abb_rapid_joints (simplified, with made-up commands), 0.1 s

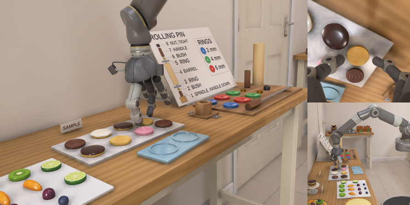R joints -32 59 -19 72 5 61 44, 692 239 32, 0 0 -100, 62 -79 0, 61, tips 0 -44 168, 30 125 157, 0 41 171, -30 125 157. Torso joints 748. Camera -96 658 292, 84 -48 -24, -51 -86 -6
MoveAbsJ [-32.1,58.9,-19.4,72.4,4.8,60.8,43.8], v10, fine, tool0;
g_MoveTo 61.3;
Set_thumb [0.0,-43.6,168.3];
Set_index [30.3,124.9,156.7];
Set_middle [0.0,41.0,170.6];
Set_ring [-30.3,124.9,156.8];
Set_torso [748.3];

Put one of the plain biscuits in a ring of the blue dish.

MoveAbsJ [-32.1,59.3,-19.2,72.7,5.2,60.1,44.0], v40, fine, tool0;
g_MoveTo 61.7;
Set_thumb [0.0,-43.9,168.4];
Set_index [30.3,124.8,156.8];
Set_middle [0.0,42.0,170.2];
Set_ring [-30.3,124.8,156.8];
